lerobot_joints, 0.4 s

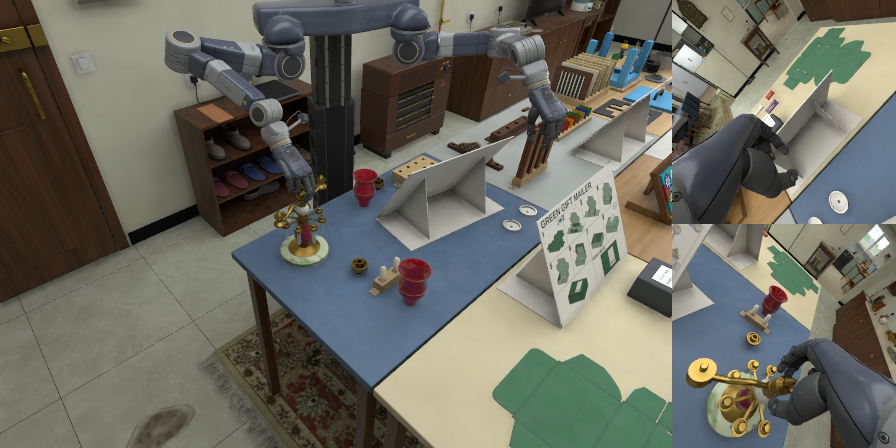R joints 80 102 -109 118 79 -33 22, 422 -272 221, -1 0 -100, 92 39 -1, 36, tips 15 21 125, 24 73 125, 7 72 126, -10 40 66, -22 40 58. L joints 62 95 -79 83 72 -71 31, 581 358 351, 0 5 -100, -99 -15 -1, 12, tips 15 -28 124, 15 -66 125, 6 -43 74, -10 -40 66, -21 -39 60. Torso joints 647. Base. Camera 1410 -500 917, -74 25 -63, 32 95 0
{"right_j1.pos": 79.7, "right_j2.pos": 102.2, "right_j3.pos": -109.0, "right_j4.pos": 117.5, "right_j5.pos": 78.9, "right_j6.pos": -32.7, "right_j7.pos": 21.5, "right_grip.pos": 38, "right_thumb_x.pos": 15.2, "right_thumb_y.pos": 21.1, "right_thumb_z.pos": 124.5, "right_index_x.pos": 23.5, "right_index_y.pos": 72.7, "right_index_z.pos": 125.3, "right_middle_x.pos": 6.6, "right_middle_y.pos": 72.3, "right_middle_z.pos": 125.6, "right_ring_x.pos": -9.8, "right_ring_y.pos": 40.3, "right_ring_z.pos": 66.3, "right_little_x.pos": -22.0, "right_little_y.pos": 40.1, "right_little_z.pos": 58.4, "left_j1.pos": 61.6, "left_j2.pos": 94.5, "left_j3.pos": -78.5, "left_j4.pos": 83.1, "left_j5.pos": 71.9, "left_j6.pos": -70.8, "left_j7.pos": 31.3, "left_grip.pos": 13, "left_thumb_x.pos": 14.8, "left_thumb_y.pos": -27.6, "left_thumb_z.pos": 124.2, "left_index_x.pos": 15.4, "left_index_y.pos": -66.1, "left_index_z.pos": 125.4, "left_middle_x.pos": 6.1, "left_middle_y.pos": -43.4, "left_middle_z.pos": 74.0, "left_ring_x.pos": -9.8, "left_ring_y.pos": -40.3, "left_ring_z.pos": 66.2, "left_little_x.pos": -21.0, "left_little_y.pos": -39.1, "left_little_z.pos": 59.8, "t1.pos": 646.6, "forward.pos": 0.0, "left.pos": 0.0, "turn_left.pos": 0.0}

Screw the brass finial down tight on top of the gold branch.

{"right_j1.pos": 80.6, "right_j2.pos": 92.2, "right_j3.pos": -101.8, "right_j4.pos": 106.4, "right_j5.pos": 109.2, "right_j6.pos": -45.7, "right_j7.pos": -35.1, "right_grip.pos": 38, "right_thumb_x.pos": 15.6, "right_thumb_y.pos": 20.7, "right_thumb_z.pos": 124.5, "right_index_x.pos": 24.0, "right_index_y.pos": 73.2, "right_index_z.pos": 125.3, "right_middle_x.pos": 6.6, "right_middle_y.pos": 72.8, "right_middle_z.pos": 125.7, "right_ring_x.pos": -9.8, "right_ring_y.pos": 40.5, "right_ring_z.pos": 66.0, "right_little_x.pos": -21.4, "right_little_y.pos": 39.6, "right_little_z.pos": 58.9, "left_j1.pos": 61.6, "left_j2.pos": 94.5, "left_j3.pos": -78.5, "left_j4.pos": 83.1, "left_j5.pos": 71.9, "left_j6.pos": -70.8, "left_j7.pos": 31.4, "left_grip.pos": 13, "left_thumb_x.pos": 15.5, "left_thumb_y.pos": -26.9, "left_thumb_z.pos": 124.2, "left_index_x.pos": 15.9, "left_index_y.pos": -66.0, "left_index_z.pos": 125.4, "left_middle_x.pos": 5.7, "left_middle_y.pos": -43.7, "left_middle_z.pos": 73.6, "left_ring_x.pos": -9.9, "left_ring_y.pos": -40.2, "left_ring_z.pos": 65.7, "left_little_x.pos": -21.6, "left_little_y.pos": -39.2, "left_little_z.pos": 59.4, "t1.pos": 646.4, "forward.pos": 0.1, "left.pos": -0.1, "turn_left.pos": 0.0}
